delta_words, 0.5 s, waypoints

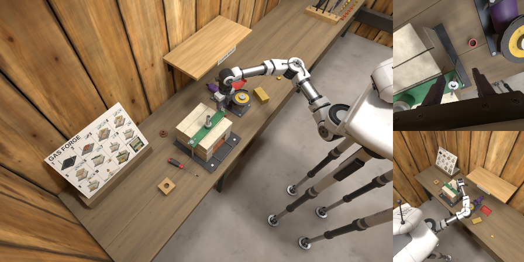R 136 1050 833, 0 100 -1, 79 1 61, 56. Base. Camera 1252, -1 85 53, 100 1 0

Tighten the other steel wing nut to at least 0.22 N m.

R right 45 down 1 away 8 tipaway 0 B500500500
